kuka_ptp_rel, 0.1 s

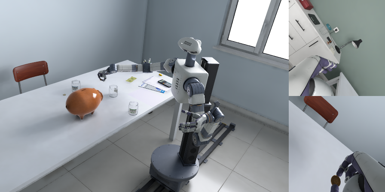R joints 47 51 -42 63 19 -60 63, 670 -592 58, 14 -17 -98, 64 -74 22, 10, tips 18 29 107, 18 63 108, 6 45 63, -10 41 57, -22 41 51. L joints -7 23 94 135 80 -85 80, 272 537 370, 93 -38 3, -38 -91 19, 96, tips 15 12 123, 21 -106 124, 4 -106 125, -13 -107 122, -28 -104 102. Torso joints 630. Base. Camera 778 1592 1119, -22 -85 -48, -98 19 10

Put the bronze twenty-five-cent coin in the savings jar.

R: PTP_REL {A1 -1.31, A2 0.33, A3 -0.34, A4 3.76, A5 -4.87, A6 -0.43, A7 3.39}
R: GRIP(0.0)
R: SET_ring({ring_x 0.4, ring_y 1.7, ring_z -0.8})
R: SET_little({little_x -0.4, little_y 1.0, little_z 0.2})
L: PTP_REL {A1 0.01, A2 0.00, A3 -0.05, A4 -0.01, A5 -0.04, A6 0.02, A7 0.00}
